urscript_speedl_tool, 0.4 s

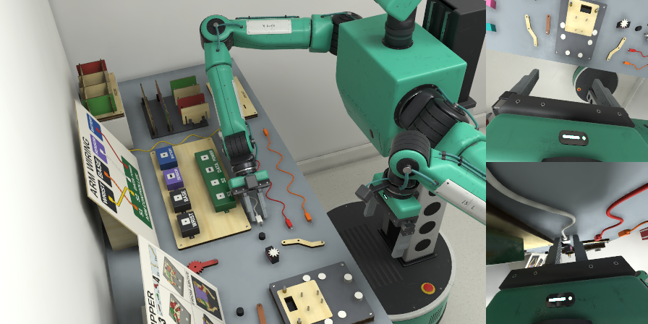R -22 1127 1021, 24 64 -73, 95 -1 30, 25. L 245 882 743, -13 99 -4, -31 0 95, 110. Base. Camera 1143, -4 67 74, 100 6 0

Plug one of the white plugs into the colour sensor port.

speedl(in_tool([0.000, 0.000, -0.001, 0.00, -0.01, 0.00]), a=5) # right
rq_move(255) # right
speedl(in_tool([0.000, 0.000, 0.000, 0.00, 0.00, 0.00]), a=5) # left
rq_move(0) # left
set_base([0.000, 0.000, 0.000])
